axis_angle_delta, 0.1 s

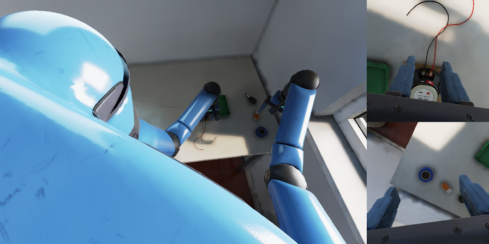R 604 0 283, 0 0 -100, 0 100 0, 94. L 493 246 108, -5 -7 -100, -75 66 -1, 40. Camera 76 42 938, 34 31 -89, 67 -74 0

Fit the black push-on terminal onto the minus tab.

right position: 0.1 0.0 0.0
left position: -0.3 -0.3 0.6; rotation: 0.93 -0.36 0.00 1.1
